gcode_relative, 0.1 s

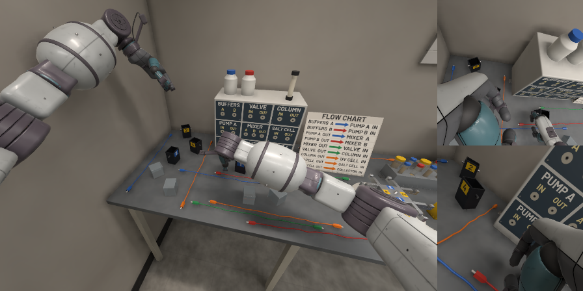R 820 -83 870, 8 -6 -100, 98 -17 9, 7, tips 24 39 133, 27 78 135, 9 54 93. L 889 141 1230, -54 -57 -61, -80 12 59, 6, tips 24 -39 133, 27 -77 135, 8 -54 93. Base. Camera 222 -6 1414, 81 -6 -58, -7 -100 0

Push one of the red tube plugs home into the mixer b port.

T1 G91 G1 X0.2 Y0.4 Z-4.8 A1.7 B0.7 C-3.3 S6.7
T2 G91 G1 X0.0 Y0.0 Z0.0 A0.0 B0.0 C0.0 S6.2
